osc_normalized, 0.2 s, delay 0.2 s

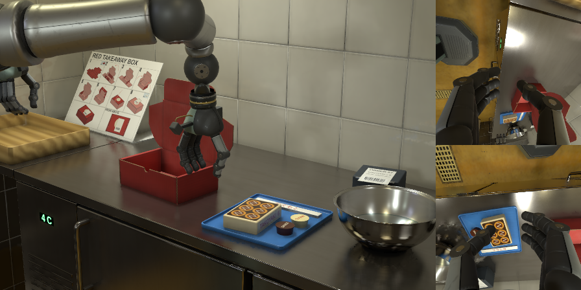R 514 -369 163, 7 1 -100, 0 100 1, 46, tips 0 -32 145, 23 31 147, 0 32 147, -23 31 147. L 457 255 223, 22 -19 -96, 98 9 20, 29, tips 0 24 145, 23 -22 147, 0 -23 146, -23 -22 146. Base. Camera -558 -1325 632, 73 63 -28, 65 -76 0

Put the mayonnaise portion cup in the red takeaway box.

[-0.001, -0.006, 0.002, 0.000, 0.000, 0.000, 0.17, 0.000, 0.000, 0.000, 0.000, 0.000, 0.000, 0.000, 0.000, 0.000, 0.000, 0.000, 0.000, 0.003, 0.001, -0.001, 0.000, 0.000, 0.000, 0.53, 0.000, 0.000, 0.000, 0.000, 0.000, 0.000, 0.000, 0.000, 0.000, 0.000, 0.000, 0.000, 0.000, 0.000, 0.000]
